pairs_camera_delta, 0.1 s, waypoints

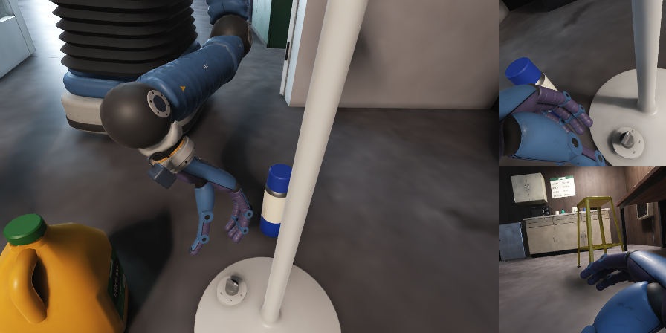R -541 97 341, 72 69 -8, -28 17 -95, 116, tips 15 -27 139, 23 111 142, 6 111 142, -11 112 137. L -59 125 445, -2 96 30, -85 14 -51, 59, tips 15 -5 143, 23 -79 142, 6 -79 142, -10 -80 137. Camera 490, 7 -80 -60

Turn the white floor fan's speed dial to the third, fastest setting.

R: position x=+0 y=+1 z=+1 rotation rx=-0.1 ry=+0.0 rz=+0.1 | L: position x=+21 y=+41 z=-3 rotation rx=+13.2 ry=+0.1 rz=+2.7 grip=-13 thumb thumb_x=+0 thumb_y=-5 thumb_z=+0 index index_x=+0 index_y=+7 index_z=+0 middle middle_x=+0 middle_y=+7 middle_z=+0 ring ring_x=+0 ring_y=+7 ring_z=+0
